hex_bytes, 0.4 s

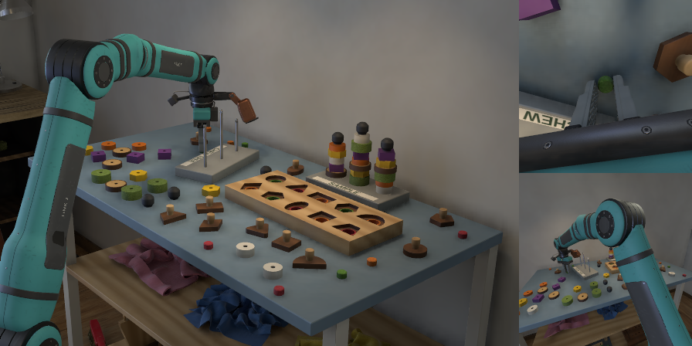R -157 672 2053, 0 100 0, -5 0 100, 22. Camera 1512, 0 34 94, 100 -1 0

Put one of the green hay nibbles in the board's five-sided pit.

7F5801779800800800DB0
